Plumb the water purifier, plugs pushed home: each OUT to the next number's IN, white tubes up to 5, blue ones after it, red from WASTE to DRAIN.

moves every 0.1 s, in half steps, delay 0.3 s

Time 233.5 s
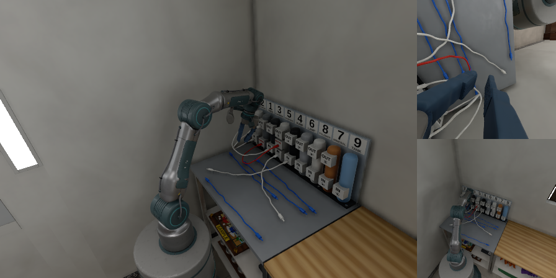C528 R521654537468595502405468506021e475580470

R427504526500482500500
R453500516499492502500
R479498505
R493498502502500501500
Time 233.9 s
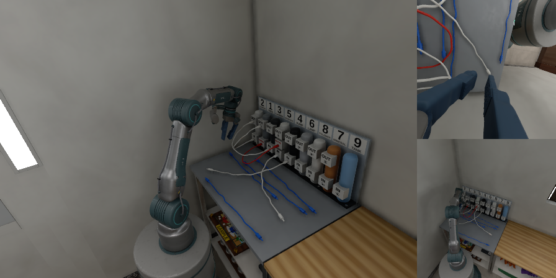C528 R501654545472596491409470471021e466579474

hold
hold
hold
hold
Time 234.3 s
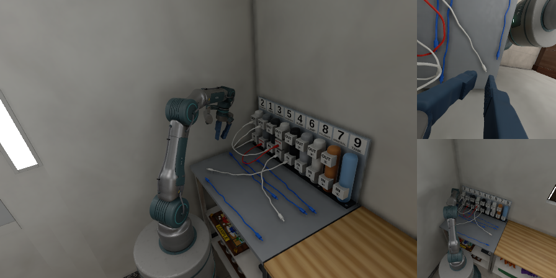C528 R495655548472595489410470468021e464579475

R499496496
hold
hold
hold
hold
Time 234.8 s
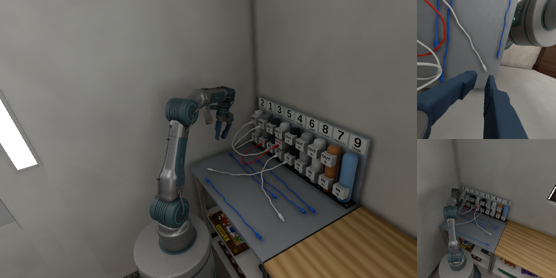C528 R495654547472595490410470468021e463579475

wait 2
R494508498500494500500
R488520498500484500500
R480538501500468500500
R472552504500454500500
R466566505500444500500
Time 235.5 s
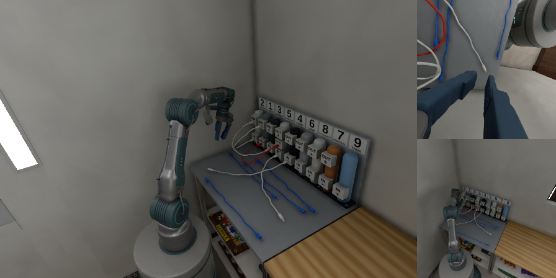C528 R494656547472595489411470465021e463579475

R464572505500440500500
R463576504500444500500
R466578506500450500500
R473580504502462499500
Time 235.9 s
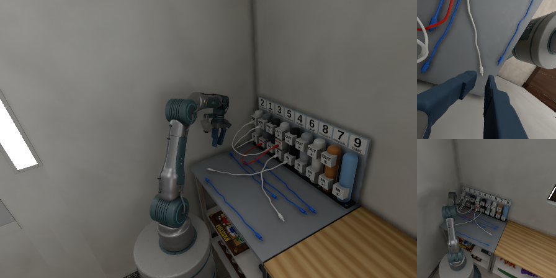C528 R488668549477595480428470437021e462581480

R478578503503476501500
R487560501
R491540500500498500500
R495518498
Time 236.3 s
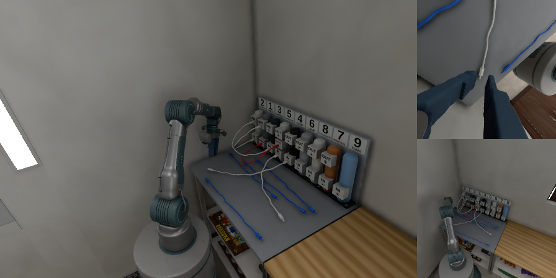C528 R482685551485595474452470417021e460584487

hold
hold
R501496497
hold
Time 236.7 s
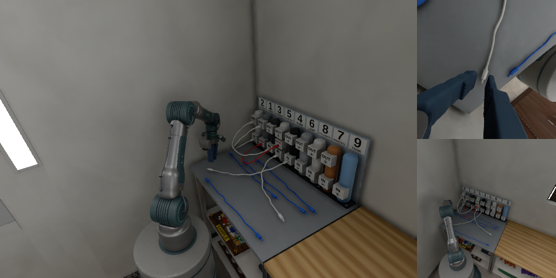C528 R480693551486595473455470416021e460587491

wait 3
R497510490
R492522481
R490536473502498499500
R489542472
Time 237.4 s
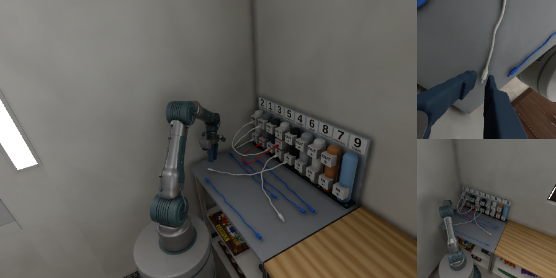C528 R480693551486595473455470416021e460587491

R492542477
R495536487
R498528492
R498518496
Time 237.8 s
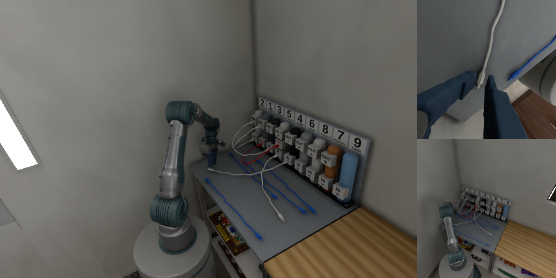C528 R479700547486596474455470416021e459586491

R499508498
hold
R499500498500500500496
hold
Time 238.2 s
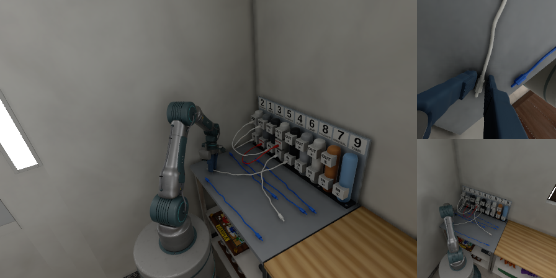C528 R478707545486595474455470416021e460588492

hold
hold
hold
R498500496
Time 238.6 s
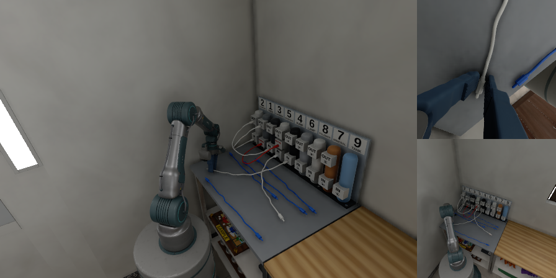C528 R478708545486595474455470416016e460588493

R498504496500500500494
hold
hold
hold
hold
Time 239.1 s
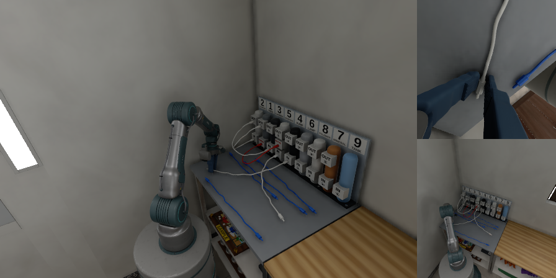C528 R478708545486596474455471416015e460588493

R498502496500500500497
hold
hold
R498494496
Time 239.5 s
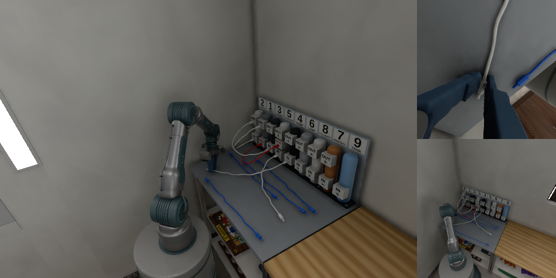C528 R478708545486596474455470416012e460588493

R500482496
R504458498
R509434500
R516412501
R526398502
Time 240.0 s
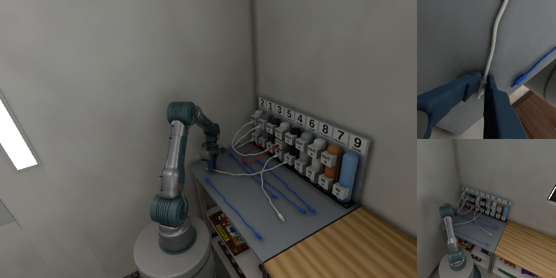C528 R478706545486595474455470416012e460588492

R540392504
R552394504
R565400507498506501500
R569408507498514501500
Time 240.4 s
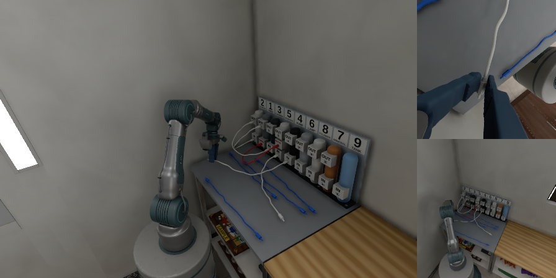C528 R483687546486596474455471416012e459583486

R566420508498530501500
R560428507498548501500
R555436506497562502500
R553444508497568503500
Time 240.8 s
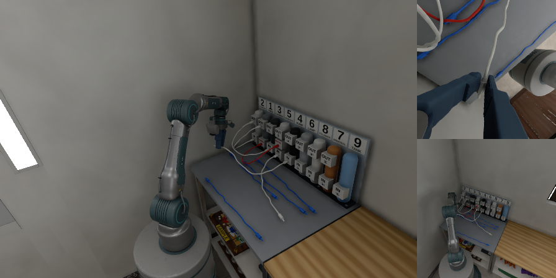C528 R496667547484595475450470419012e463583483

R550460509497570503500
R551474508498572503500
R551486508498572503500
R551494507499572502500
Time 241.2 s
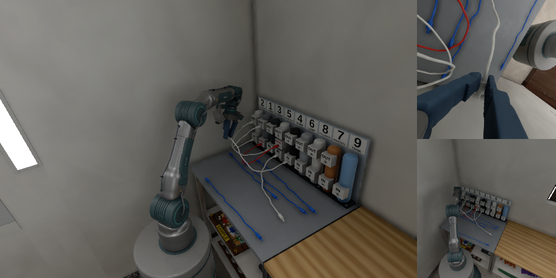C528 R508655550473595483420468449012e471585483

R551498509500570502500
R551498510502570504500
R552498511502570504500
R554496508502572502500
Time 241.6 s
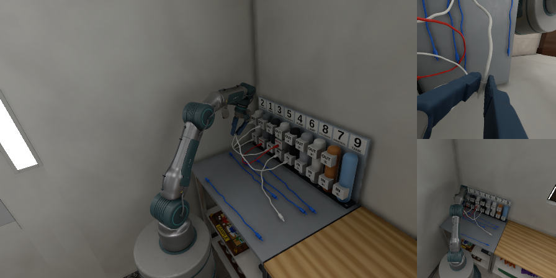C528 R518653552465594498406465496012e478588482

R554496508502572501500
R554498509503570501500
R557498510502570503500
R560500509504568502500
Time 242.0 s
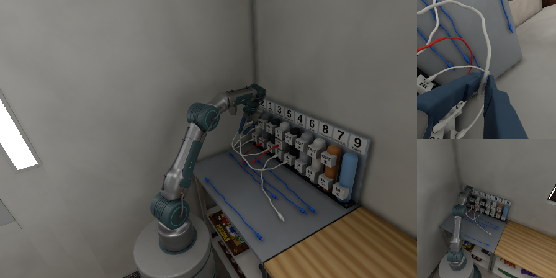C528 R530652554467593517418462543012e483589478

R565510508503558500500
R568522509503544500500
R565532512501526498500
R557534512501510498500
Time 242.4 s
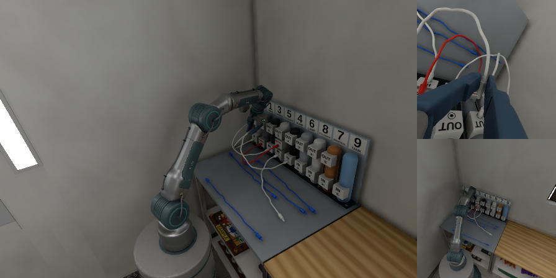C528 R542653557477592533449460576012e485588475

R537522511
R522510506
R508500502
hold
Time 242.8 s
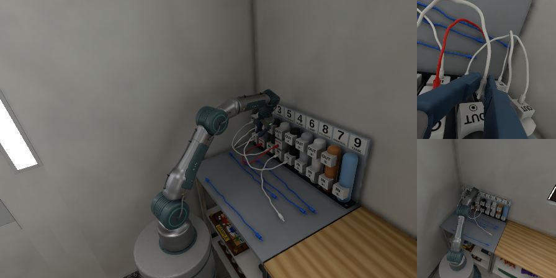C528 R555660560483591537462459583012e492593477

hold
hold
hold
hold
hold
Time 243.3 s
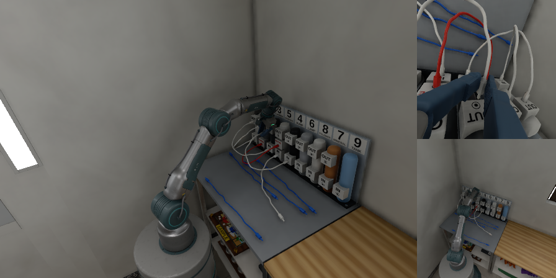C528 R557661561483591537461459583012e494596478

R506496501500502500500
R515496505499504502500
R515496505
R512498503
R510496502
R512496503
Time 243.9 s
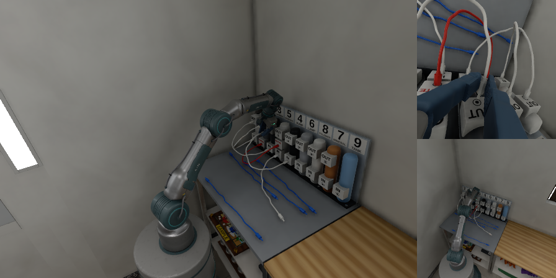C528 R560660562483591537463460584012e495597479

R512498503
R510496502
R508496501
hold
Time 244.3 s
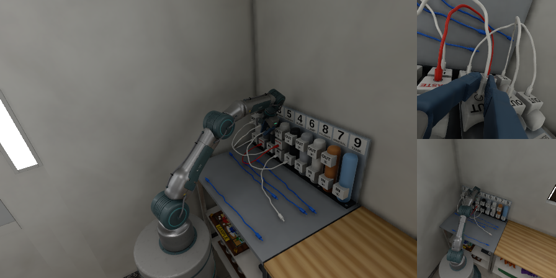C528 R562660563483591537463460584012e498601481

hold
hold
hold
hold
R506498501503500499494
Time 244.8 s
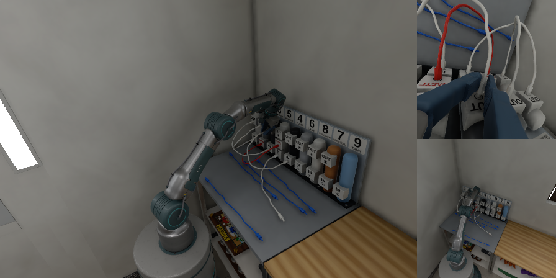C528 R562660563482591536464460584012e499603482

R507498499503500499494
R507498499502500496494
hold
R506496501
R512496503501502498500
R516498507
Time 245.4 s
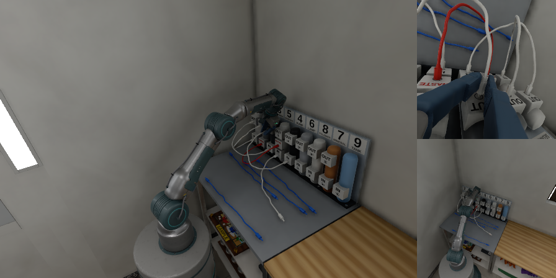C528 R563660563482591537463459583012e500603482

R521498507502502496500
R523498508
hold
hold
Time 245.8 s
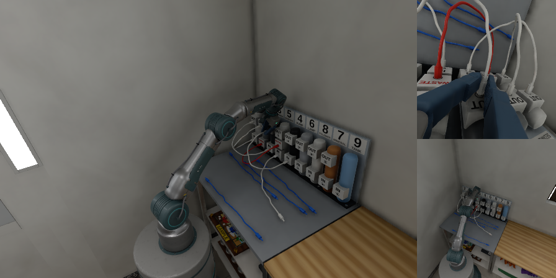C528 R563660564483591537464460584012e501604482

hold
R507498503
R500498500504500495510
R499498497502500496508
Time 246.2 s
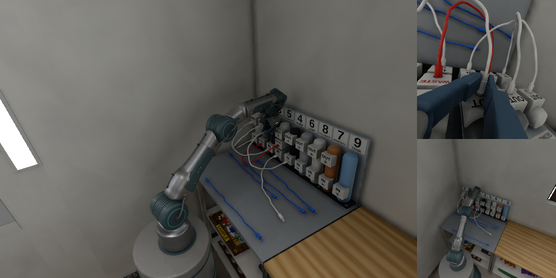C528 R564660564482591536464460584011e502606483

R499498497
hold
hold
hold
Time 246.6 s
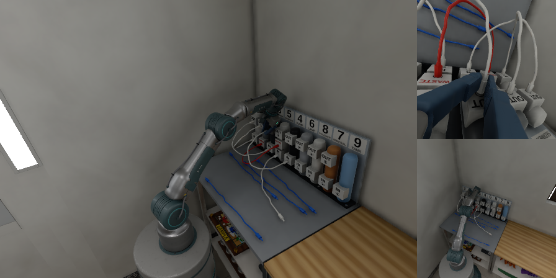C528 R564660564483591537464459584014e500604482

R495496496501500498500
R485498494502502495500
R475502491504502491500
R469504491507504488500
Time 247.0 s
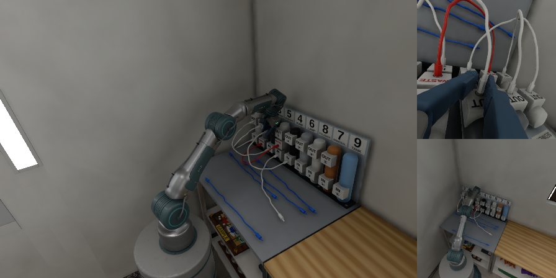C528 R564661564484591537464460584019e500603482

R474506489507504488500
R486504487503502493500
R498502488
R506500496
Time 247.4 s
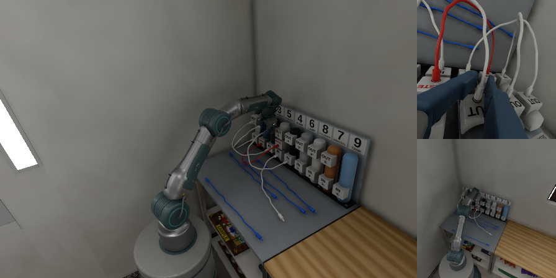C528 R560662563490591540462459583019e493595478

R509498499
hold
hold
R501498498500500500487
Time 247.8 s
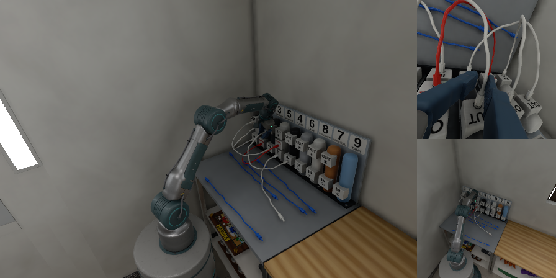C528 R559663562493591542462459583019e490592476

hold
hold
hold
hold
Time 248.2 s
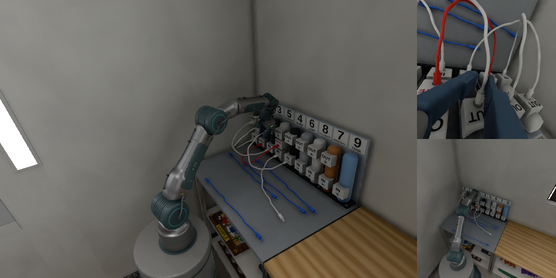C528 R559663562493591541462459583019e491592476

R503496499
hold
R503496499501500498497
hold
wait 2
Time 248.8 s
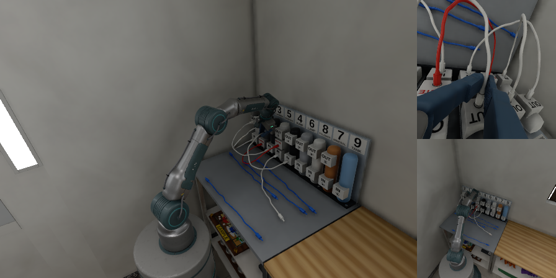C528 R559663562493591541462459583008e491593476

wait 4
R501496498500500500500
R501496498499502502500
R504496502
R507496503
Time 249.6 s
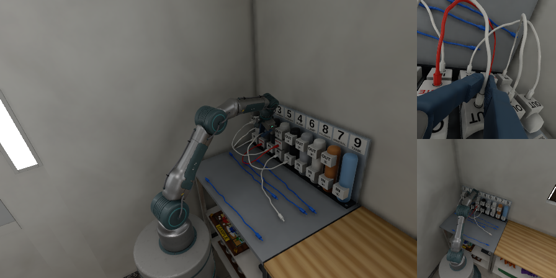C528 R559663562493591541462459583007e491592476

R513496505
R519498507
R524498510
R528498511
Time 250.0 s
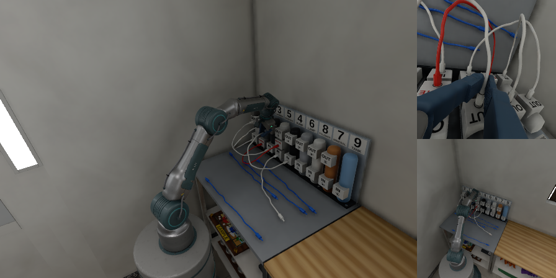C528 R559663562492591541463459584007e492593477

R528498511
hold
hold
R508498501
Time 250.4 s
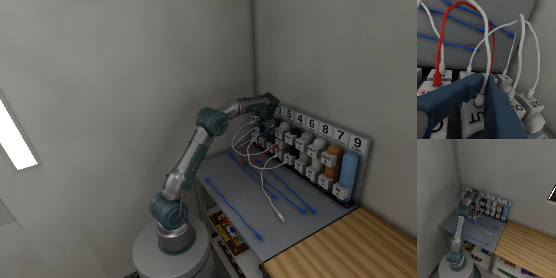C528 R560663562492591540464459584007e493595478

R497498497
R495498496
hold
hold
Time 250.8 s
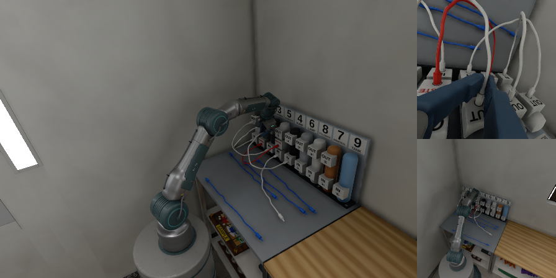C528 R560663562492591541464459584007e493595478

hold
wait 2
R497496497500500500514
R499496497
hold
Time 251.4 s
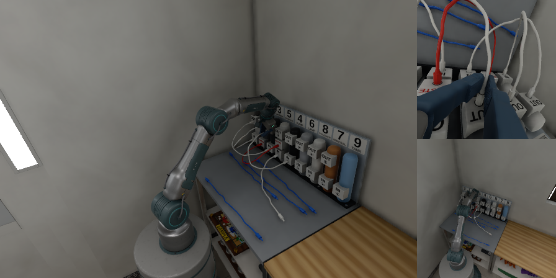C528 R560663562493591541463459584007e492593477

hold
R498490495
R495484491
R488470482
R481456473
R475454460500504500500
